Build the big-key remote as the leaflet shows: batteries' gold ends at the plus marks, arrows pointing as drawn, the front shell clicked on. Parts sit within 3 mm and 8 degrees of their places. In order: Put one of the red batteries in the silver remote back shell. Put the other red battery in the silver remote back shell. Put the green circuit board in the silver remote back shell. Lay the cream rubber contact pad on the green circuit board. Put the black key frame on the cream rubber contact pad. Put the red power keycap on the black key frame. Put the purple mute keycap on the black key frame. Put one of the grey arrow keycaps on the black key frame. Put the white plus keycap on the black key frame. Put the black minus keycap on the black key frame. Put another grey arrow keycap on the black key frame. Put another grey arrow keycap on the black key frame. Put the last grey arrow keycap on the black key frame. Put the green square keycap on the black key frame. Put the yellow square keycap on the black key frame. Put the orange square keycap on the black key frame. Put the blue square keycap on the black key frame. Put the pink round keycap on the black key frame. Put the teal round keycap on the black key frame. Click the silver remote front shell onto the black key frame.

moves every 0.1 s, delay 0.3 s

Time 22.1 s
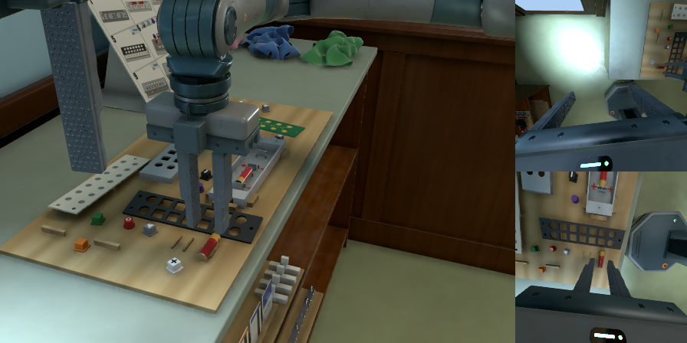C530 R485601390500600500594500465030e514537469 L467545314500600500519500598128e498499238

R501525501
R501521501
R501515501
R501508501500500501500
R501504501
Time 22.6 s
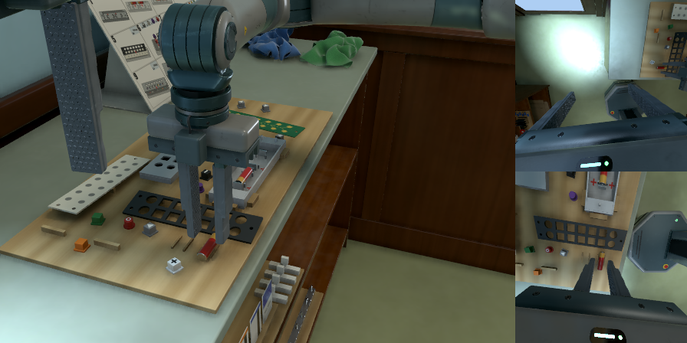C530 R484606390501600500594499466030e515541469 L466545314500600500519500598128e498499238

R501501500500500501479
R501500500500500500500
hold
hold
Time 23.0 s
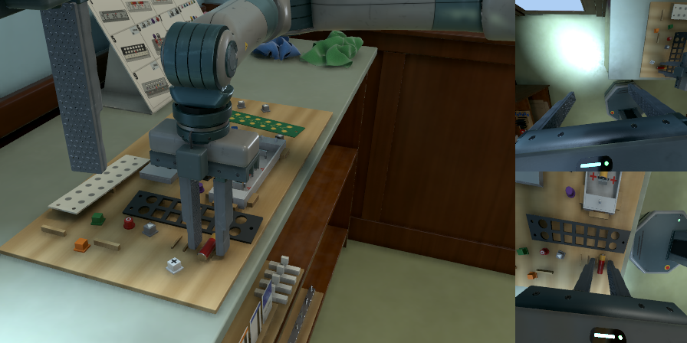C530 R485610390500600500594500466030e515543469 L466545314500600500519500598128e498499238

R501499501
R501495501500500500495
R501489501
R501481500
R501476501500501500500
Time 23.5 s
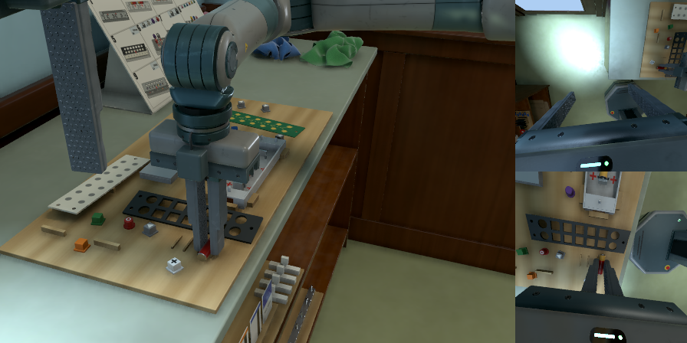C530 R485610390500600500594500466013e515543469 L466545314500600500519500598128e498499238

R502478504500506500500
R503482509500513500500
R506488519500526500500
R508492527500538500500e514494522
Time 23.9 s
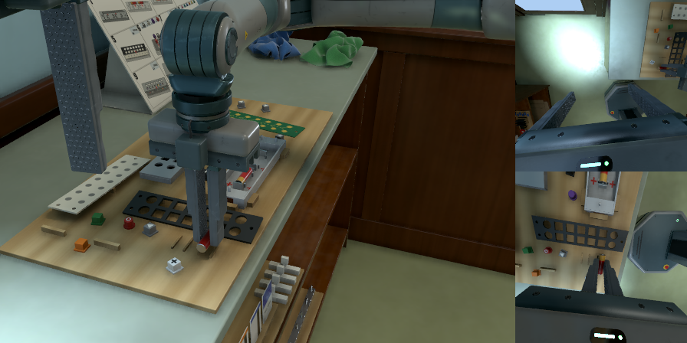C530 R485605390500600500594500466013e515540469 L466545314500600500519500598128e498499238

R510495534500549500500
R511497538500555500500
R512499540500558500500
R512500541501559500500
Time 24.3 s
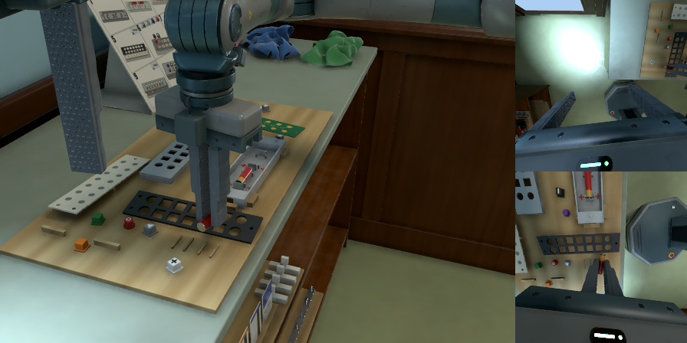C530 R486601395500600500582500443013e517538474 L466545314500600500519500598128e498499238

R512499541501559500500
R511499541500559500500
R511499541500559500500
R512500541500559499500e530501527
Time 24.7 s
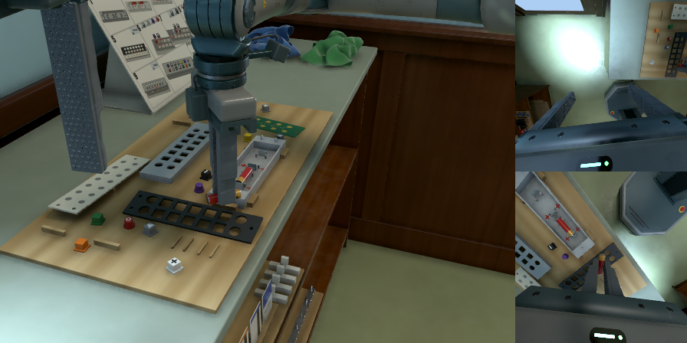C530 R489600408500600500530500405013e526538485 L467545314500600500519500598128e498499238

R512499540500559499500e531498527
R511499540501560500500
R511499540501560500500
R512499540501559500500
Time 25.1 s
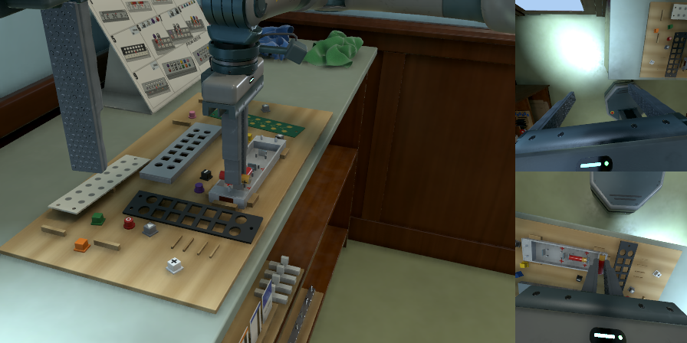C530 R493600422500600500462500407013e536539495 L467545314500600500519500598128e498499238

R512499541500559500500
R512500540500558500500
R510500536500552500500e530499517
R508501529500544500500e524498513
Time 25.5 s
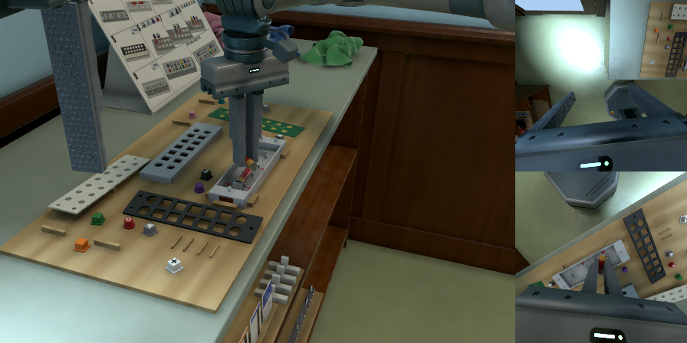C530 R497600435500600500411500454013e547538503 L467545314500600500519500598128e498499238

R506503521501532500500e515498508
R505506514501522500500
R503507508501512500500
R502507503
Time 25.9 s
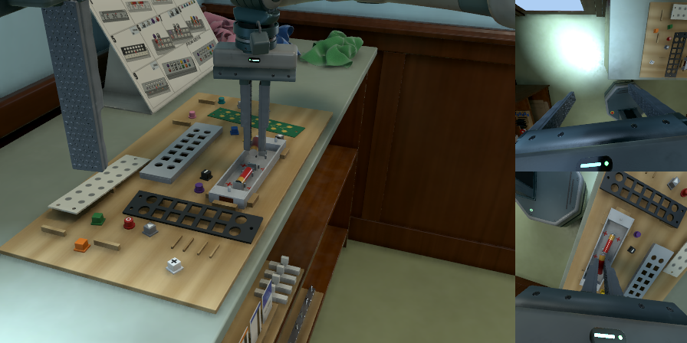C530 R500601448500600500401500514013e558538510 L467545314500600500519500598128e498499238

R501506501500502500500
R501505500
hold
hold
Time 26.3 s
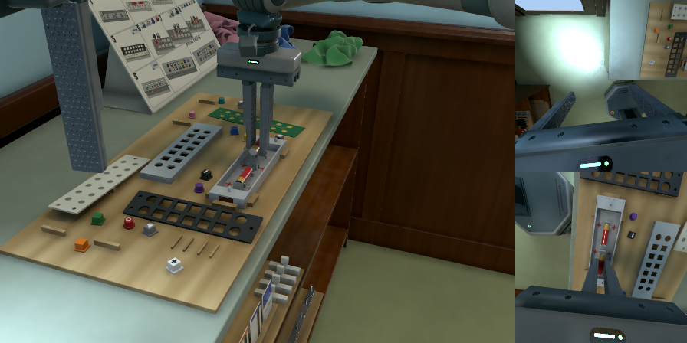C530 R501603452500600501406500534013e561539511 L467545314500600500519500598128e498499238

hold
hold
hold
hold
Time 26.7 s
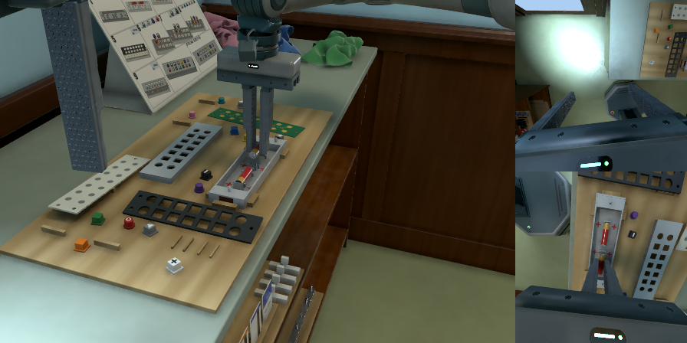C530 R501605452500600500406500534013e562539511 L467545314500600500519500598128e498499238

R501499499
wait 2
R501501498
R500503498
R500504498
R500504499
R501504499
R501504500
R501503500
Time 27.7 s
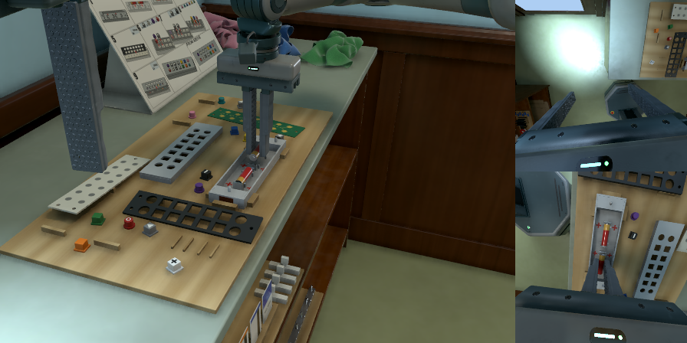C530 R501606451500600500406500534013e561540511 L467545314500600500519500598128e498499238

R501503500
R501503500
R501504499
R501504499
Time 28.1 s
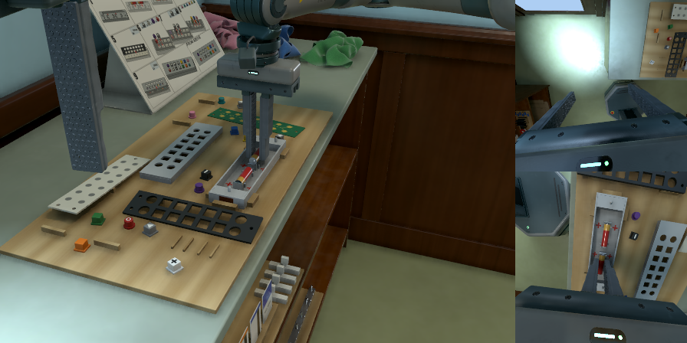C530 R501607451500600500406500534013e561541511 L467545314500600500519500598128e498499238

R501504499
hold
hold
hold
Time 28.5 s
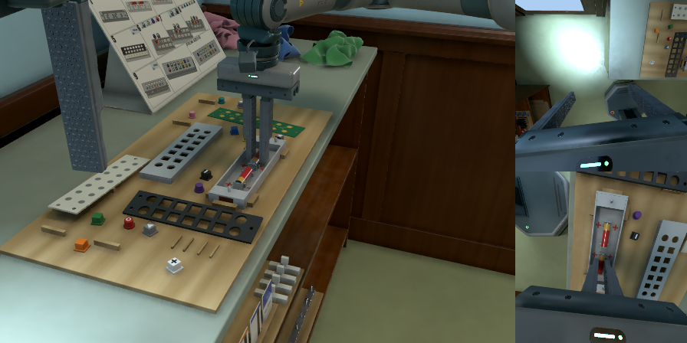C530 R501609451500600500406500534013e561541511 L467545314500600500519500598128e498499238

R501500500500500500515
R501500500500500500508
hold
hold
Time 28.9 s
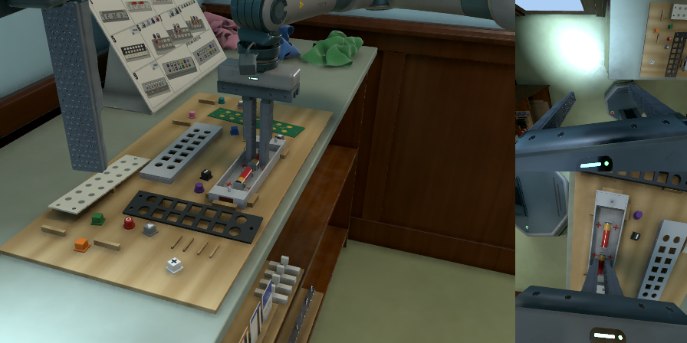C530 R501609451500600500406500534013e561542511 L467545314500600500519500598128e498499238

R500495500
R500488500
R500479499
R501471499
R501471500500497500500
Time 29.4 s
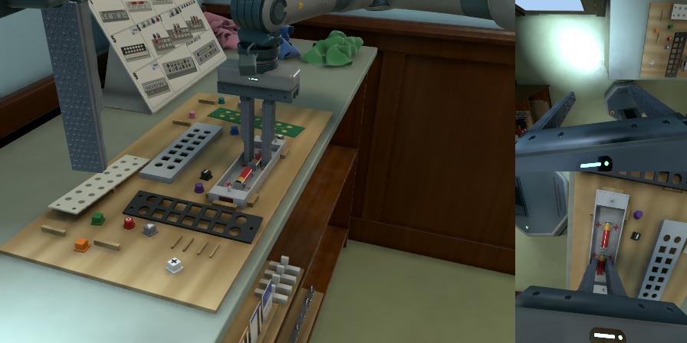C530 R501609451500600500406500534021e561542511 L467545314500600500519500598128e498499238

R501476503500491500500
R501485507500480500540
R501492512500468500540
R500496516500456500537e510495505
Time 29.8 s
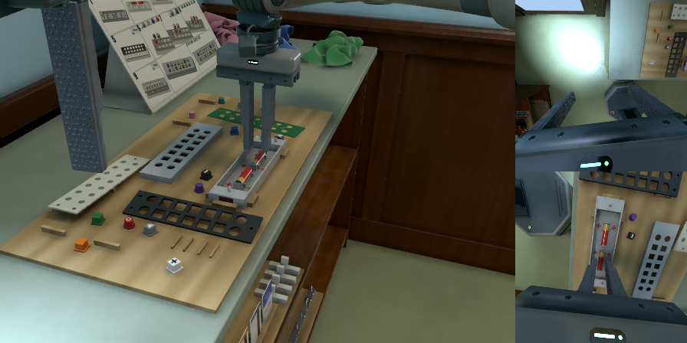C530 R501601451500600500406500533021e561538511 L467545314500600500519500598128e498499238

R500498519500448500500e511496505
R500499520500443500500e511496505
R500500520500441500500e511497505
R500499520500440500500
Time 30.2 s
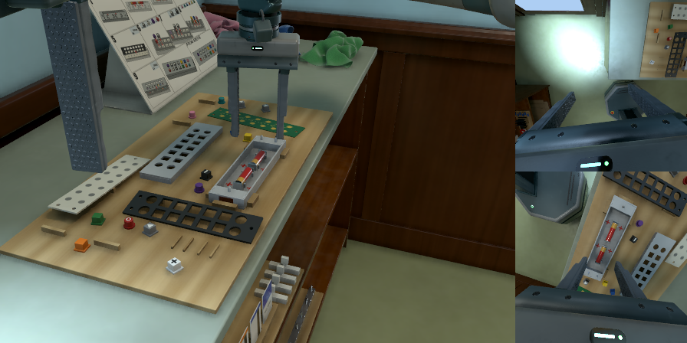C530 R501598454500600500400500502066e563537512 L467545314500600500519500598128e498499238

R500499520500440500500
R500499521500441500500
R500499520500441500500
R500499520500441501500
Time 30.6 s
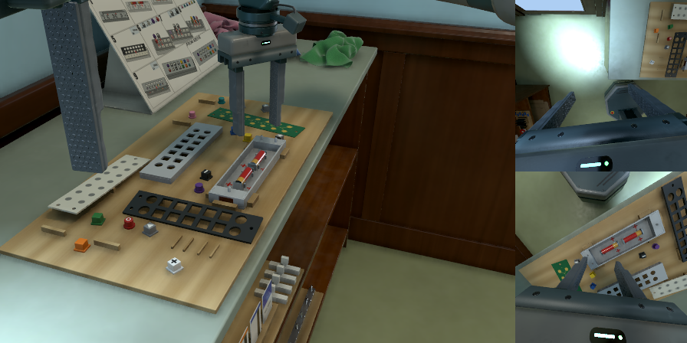C530 R501598461500600500421500439066e567535514 L467545314500600500519500598128e498499238

R500499520500440501500
R500499521500440501500e509496503
R500499521500440500500
R500499521500441500500
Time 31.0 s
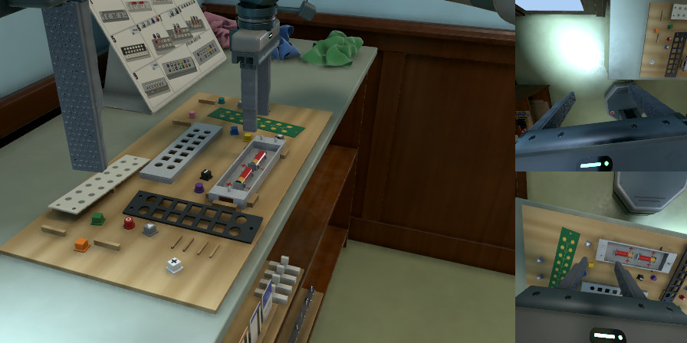C530 R501598468500600500479500402066e571535515 L467545314500600500519500598128e498499238

R500499520500441500500
R500499520500440501500
R500499520501440501500
R500499520501440501500
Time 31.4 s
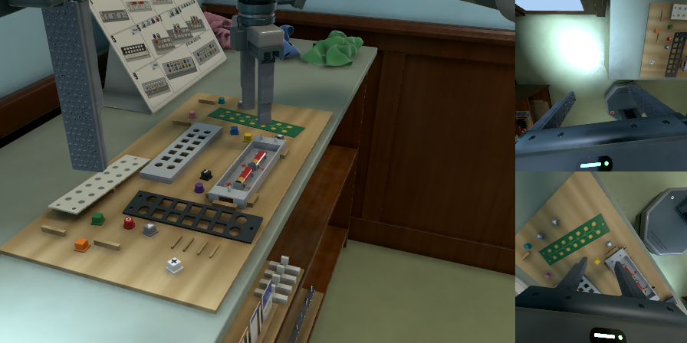C530 R500598476500600500547499412066e575534517 L467545314500600500519500598128e498499238

R500499520501441500500e506498502
R500499520500440500500e503495501
R500500521500440500500
R500501520500440500500
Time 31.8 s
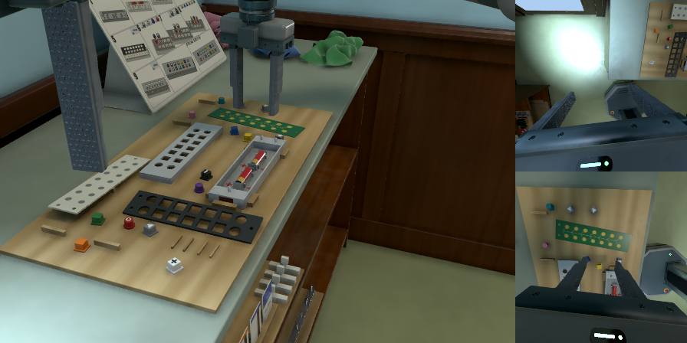C530 R500598483500600500593500463066e578534518 L467545314500600500519500598128e498499238

R501503520500441500500
R501504519501445500500
R500504517501452500500
R500504513501462500500
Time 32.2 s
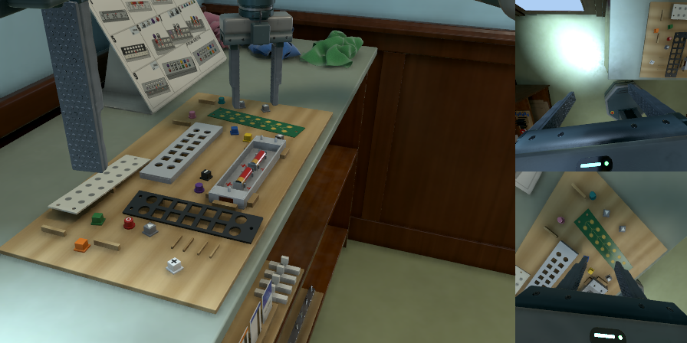C530 R500598490500600499595500531066e581533518 L467545314500600500519500598128e498499238

R500504509500472500500
R501503505500483500500
hold
hold
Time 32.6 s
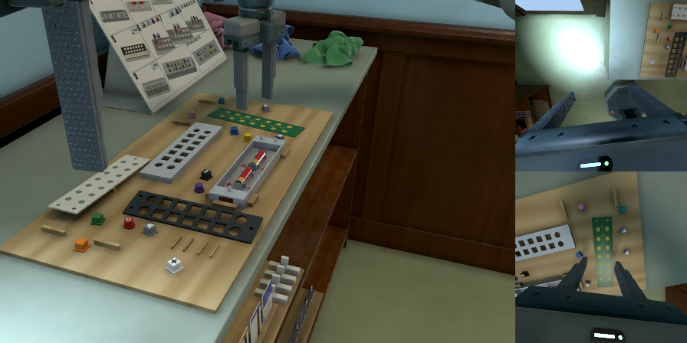C530 R500600496500600500562500578066e582534519 L467545314500600500519500598128e498499238

hold
hold
R501510500500499501500
R501521500
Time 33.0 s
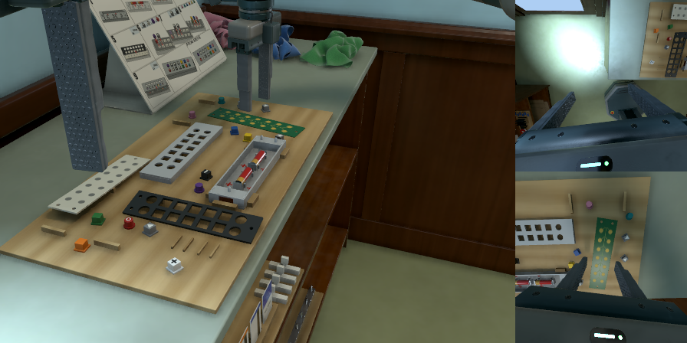C530 R500601497500600500550500587066e582534519 L467545314500600500519500598128e498499238

R501527500
R500524500
R500517500
R500509500501500500500
R501504499
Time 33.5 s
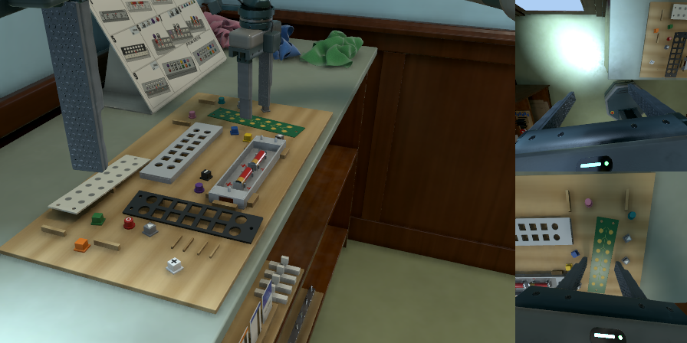C530 R500607497500600500549500587066e583536519 L467545314500600500519500598128e498499238

hold
hold
R501500499500500500481
hold
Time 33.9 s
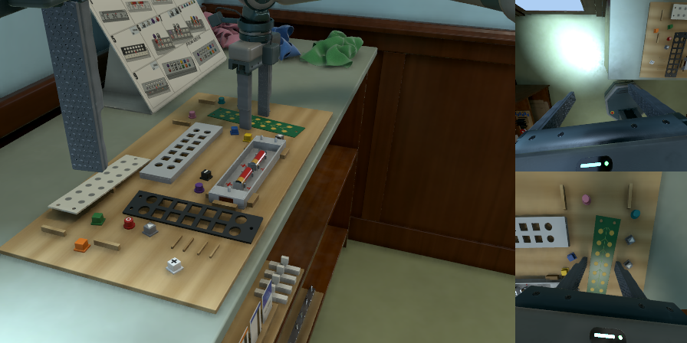C530 R500611498500600500549500587066e582537518 L467545314500600500519500598128e498499238

hold
R501500499500500500493
R501499499
R501493499
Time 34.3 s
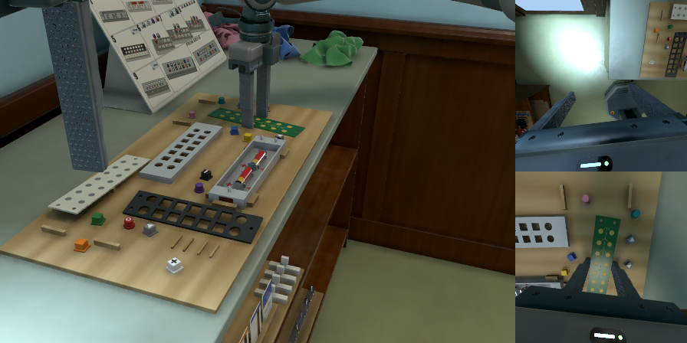C530 R500611498500600500549500587051e582537518 L467545314500600500519500598128e498499238

R501486499
R501476499
R500470498500501500500
R499471492500506500500e493490499
R497476483500513500500
R494483465500526500500
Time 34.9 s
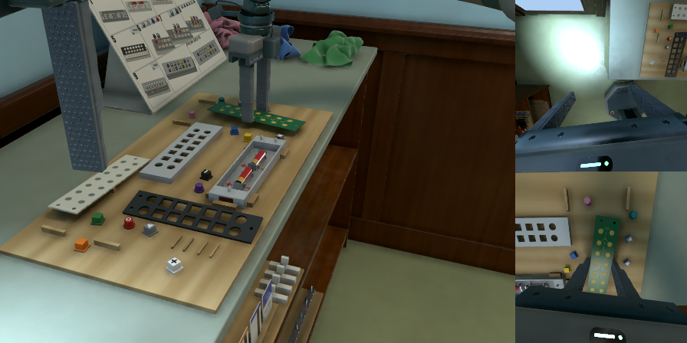C530 R500607497500600500549500587051e583536519 L467545314500600500519500598128e498499238

R491489450500538500500
R488494440500547500500
R488497435500550500500
R488499434499552500500e456503483
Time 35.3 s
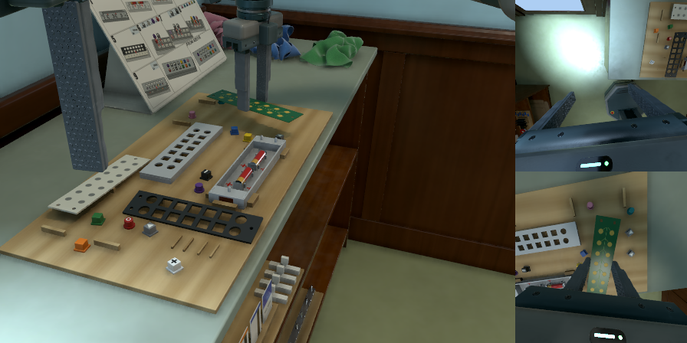C530 R498599490500600500565500576051e580534518 L467545314500600500519500598128e498499238

R488500433499552500500
R488501436499550500500
R489504442499545500500
R492506453500537500500
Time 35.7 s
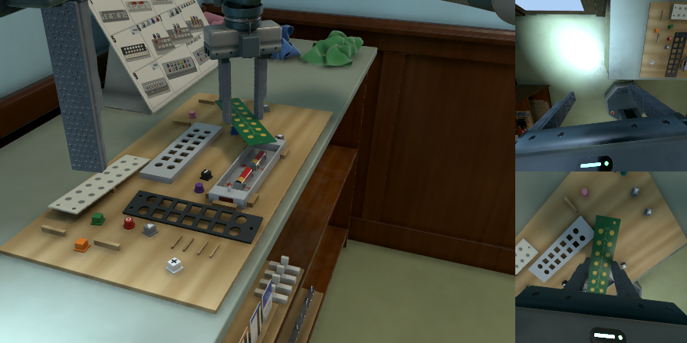C530 R493599466500600501598500520051e564535513 L466545314500600500519500598128e498499238

R494507465500528500500
R497507477500518501500
R499506488499510501500
R500504495
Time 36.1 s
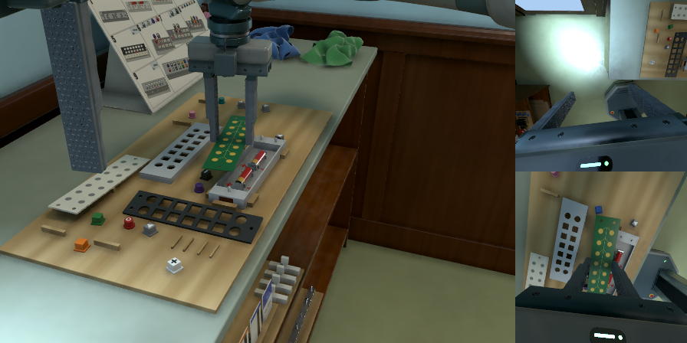C530 R490600451501600501597500478051e554537508 L466545314500600500519500598128e498499238

hold
hold
hold
R509500498
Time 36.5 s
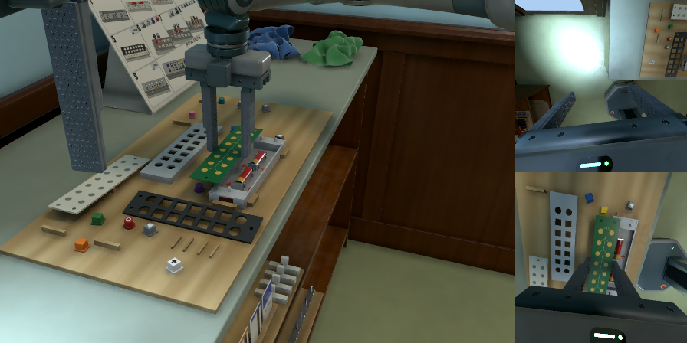C530 R489602446500600500594500466051e550539505 L467545314500600500519500598128e498499238

R517500496
R524500493
R525500492
R520500493
R513501496
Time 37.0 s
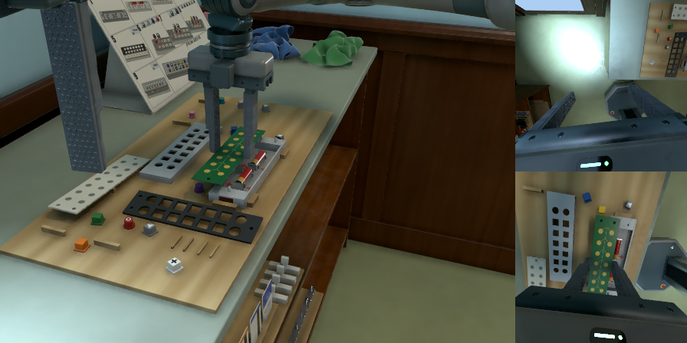C530 R491603446500600500594500466051e551539506 L466545314500600500519500598128e498499238

R507501498500500499500
R504502499
R502502499
R501503499
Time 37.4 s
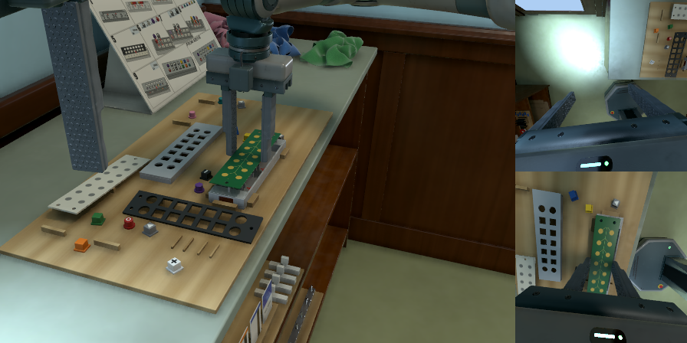C530 R498603444500600500594500466051e554539507 L467545314500600500519500598128e498499238

R501503499
R501503500
R501503500
R501503500
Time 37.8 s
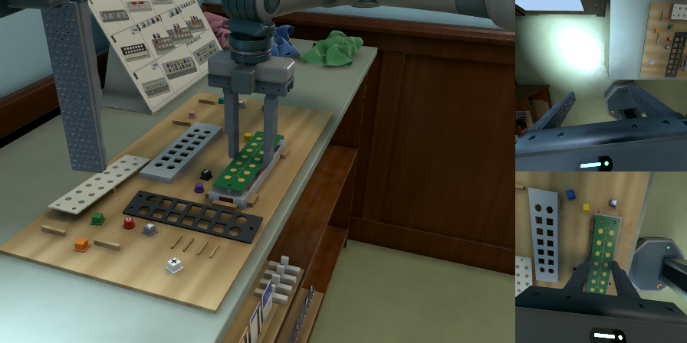C530 R498604443500600500594500466051e554540507 L467545314500600500519500598128e498499238

R501503500
R500503500
hold
hold
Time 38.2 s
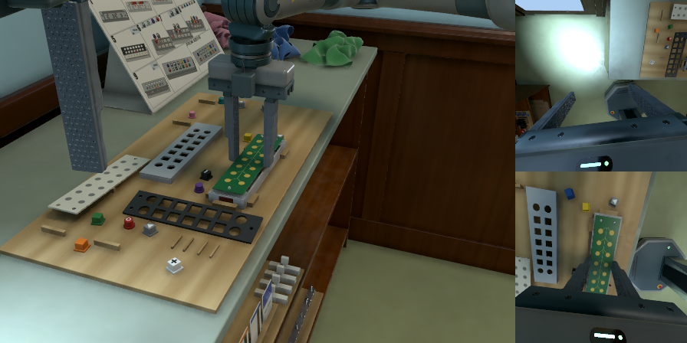C530 R498606443500600500594500466051e554541507 L467545314500600500519500598128e498499238

hold
R501500499500500500514
R501500499500500500508
hold
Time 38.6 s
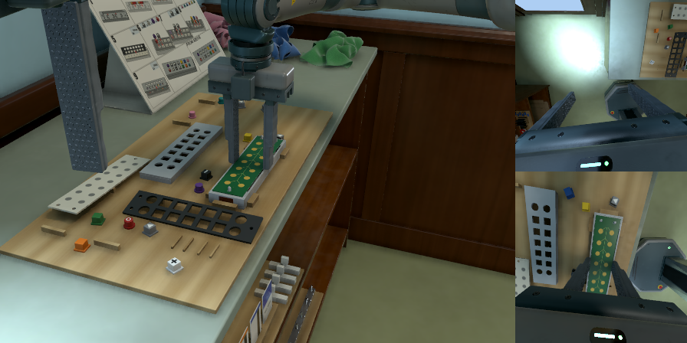C530 R498606443500600500594500466051e554541507 L467545314500600500519500598128e498499238

hold
R501499500
R501494500e499495500
R501487500e498491500
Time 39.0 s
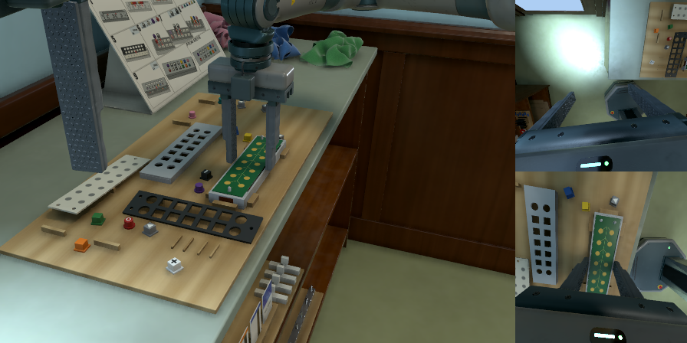C530 R498607443501600500594499466059e554541507 L467545314500600500519500598128e498499238

R501479500
R500476500500501500500
R497478499500506500500
R492485498501513500507
R484491497501526500500
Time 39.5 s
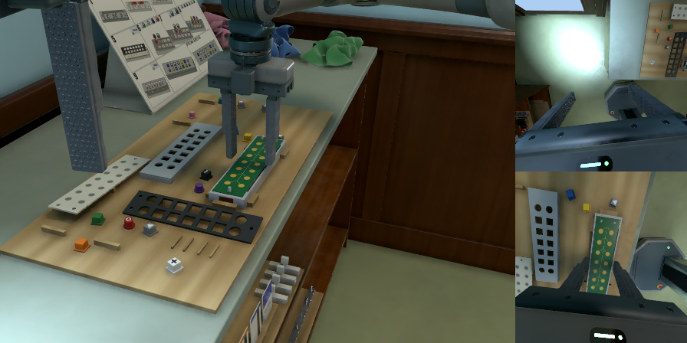C530 R498603443500600500594500466059e554539507 L467545314500600500519500598128e498499238

R475496496501538500500
R469498495501549499500
R465499494501555499500
R463499494501558499500e472499480
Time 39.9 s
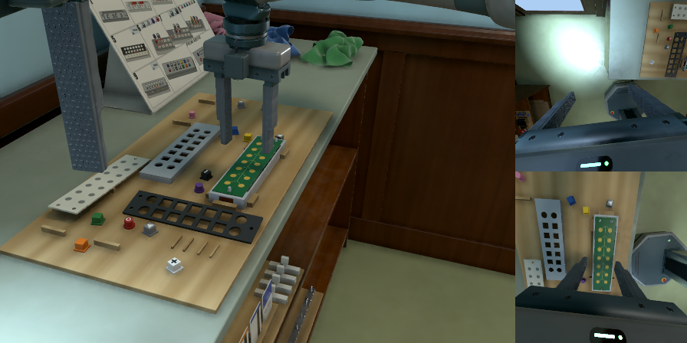C530 R496598443500600500588500453066e551536506 L467545314500600500519500598128e498499238

R463499494501559500500
R463499494501559500500
R463499494501559499500
R463499493500559499500
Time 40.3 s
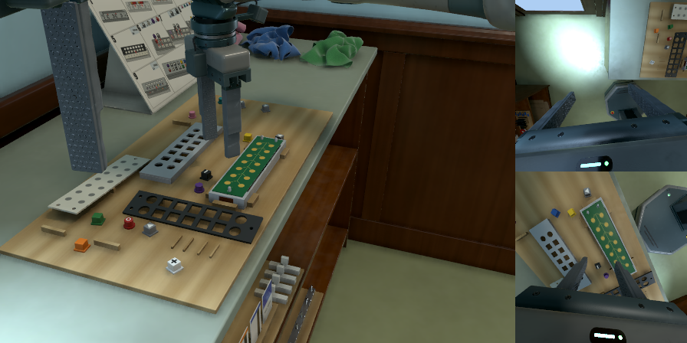C530 R484597441503600500546499411066e543537501 L466545314500600500519500598128e498499238

R462499493500559499500
R462499493500559500500
R462499493500560500500
R462500493500560500500
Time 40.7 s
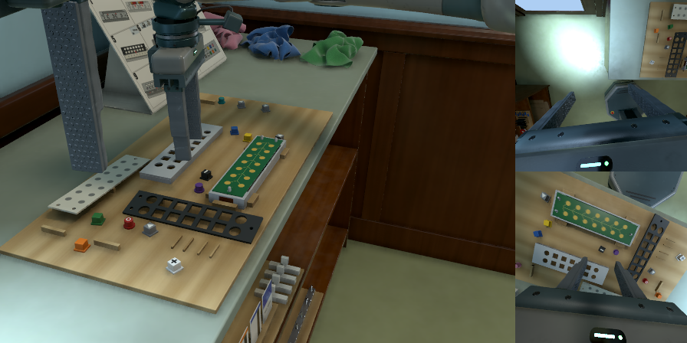C530 R471597439504600499478500402066e534537494 L467545314500600500519500598128e498499238

R462501493499559500500
R462503494499559500500
R462504494499558501500
R466506495500552501500
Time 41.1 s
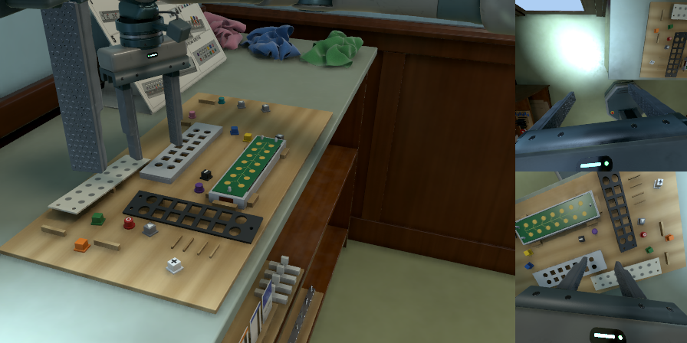C530 R458597437504600496420500440066e527538486 L467545314500600500519500598128e498499238

R472506495500544501500
R480505497500532501500
R487504498499522501500
R493502499500512501500
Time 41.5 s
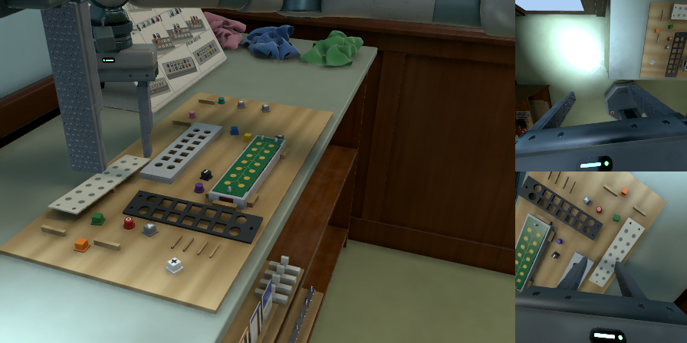C530 R445599435500600493400501503066e521539479 L466545314500600500519500598128e498499238

hold
hold
hold
hold
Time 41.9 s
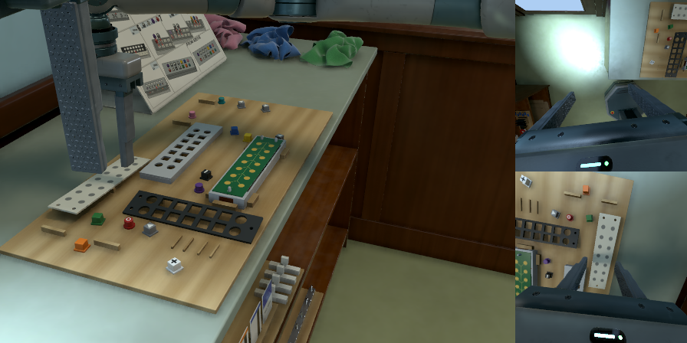C530 R439601434498600493406500533066e518540475 L466545314500600500519500598128e498499238

R501509501499500500500
R501518501
R501522501
R501519500
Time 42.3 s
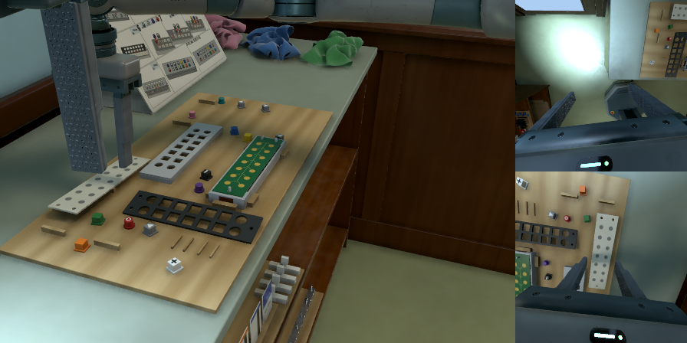C530 R439601434497600493406500534066e518540475 L467545314500600500519500598128e498499238

R501513500
R501508500
hold
R501501500500500501481
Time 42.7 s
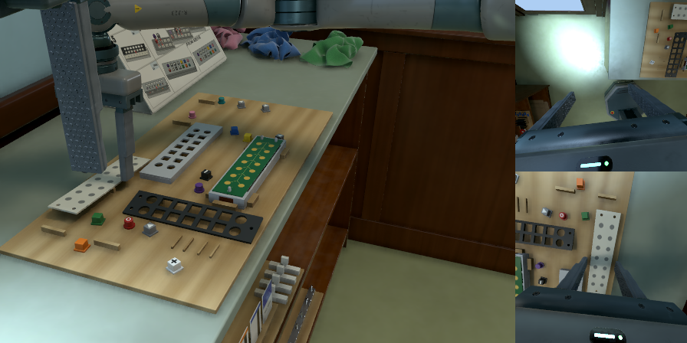C530 R439608434498600493406500534066e518543474 L466545314500600500519500598128e498499238

R501499500
hold
hold
R501498500
